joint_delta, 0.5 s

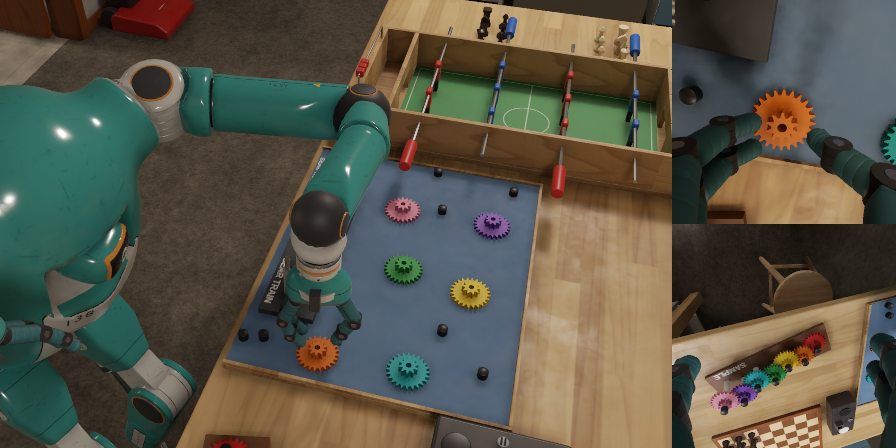R joints 125 110 -53 133 130 -91 -38, 333 -250 251, 16 23 -96, -17 96 20, 126, tips 0 -75 146, 12 74 147, -12 74 147. L joints 103 56 -59 110 -89 99 101, 472 110 61, -1 -1 -100, 91 42 -2, 34, tips 0 26 146, 12 -25 147, -12 -25 147. Torso joints 362. Base. Camera 855 -462 952, -38 61 -70, 85 53 0

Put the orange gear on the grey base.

R500501500500500500499500 L492492490503483495506501t500499500i500501500m500500500
